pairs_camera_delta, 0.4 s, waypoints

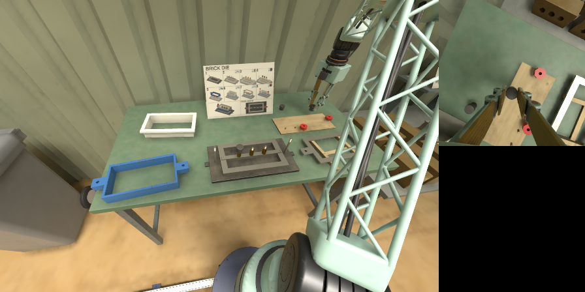R 564 -247 972, 0 66 75, 46 67 -59, 32. Base. Head -11 48. Camera 648, 0 -67 -74

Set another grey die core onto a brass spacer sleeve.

position x=-122 y=+53 z=-91 rotation rx=-0.4 ry=-15.6 rz=-17.8 grip=-10 | base forward=+0 left=+0 turn_left=+0.0
